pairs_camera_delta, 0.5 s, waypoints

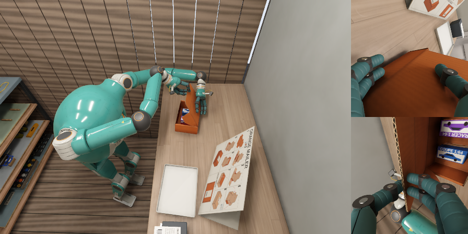R 69 -154 1171, 73 35 59, -68 37 63, 0, tips 0 -14 145, 12 3 146, -12 3 144. L 162 -34 1267, -4 100 -8, -50 -9 -86, 80, tips 0 49 145, 12 -47 147, -12 -48 147. Base. Camera 1030, -1 -66 -75

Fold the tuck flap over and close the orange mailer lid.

R: position x=-16 y=+5 z=+12 rotation rx=-4.1 ry=+16.2 rz=-14.0 grip=-1 thumb thumb_x=+0 thumb_y=+17 thumb_z=-8 index index_x=+0 index_y=-15 index_z=-7 middle middle_x=+0 middle_y=-10 middle_z=-5 | L: position x=+0 y=+0 z=+0 rotation rx=+0.0 ry=+0.1 rz=+0.0 grip=-1 thumb thumb_x=+0 thumb_y=+0 thumb_z=+1 index index_x=+0 index_y=+0 index_z=+0 middle middle_x=+0 middle_y=-1 middle_z=-1 | base forward=+0 left=+0 turn_left=+0.0
